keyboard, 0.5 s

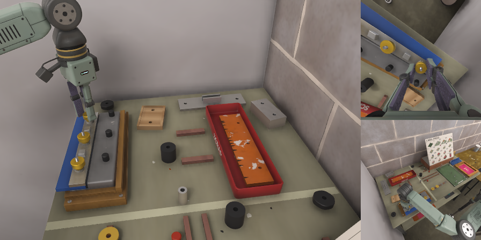R -243 403 604, 0 100 0, -65 0 76, 26. Base. Camera 484, -2 59 81, 100 3 0

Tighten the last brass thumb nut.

> q57 z15
